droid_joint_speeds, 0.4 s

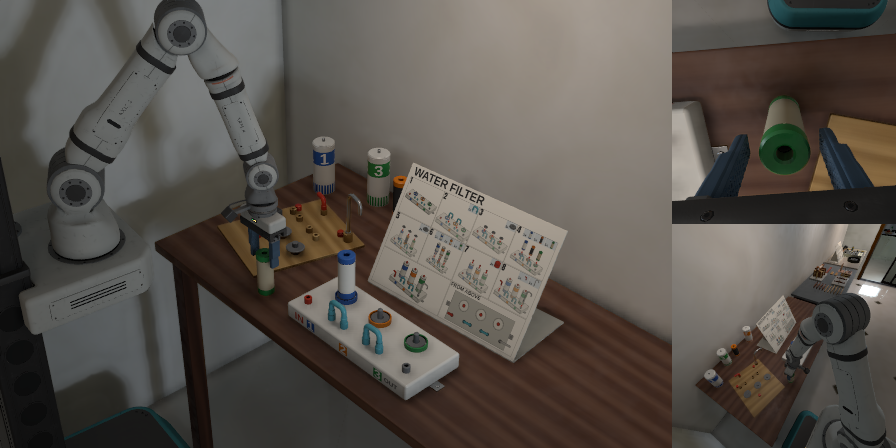R joints 25 32 131 0 17 -31, 410 -164 101, -1 0 -100, -10 100 0, 60. Torso joints 538. Base. Camera -561 -1768 1375, 50 68 -54, 81 -59 0

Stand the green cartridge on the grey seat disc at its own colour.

[0.00, 0.07, -0.01, 0.00, -0.05, 0.00, 0.92, 0.000, 0.000, 0.000, 0.000]
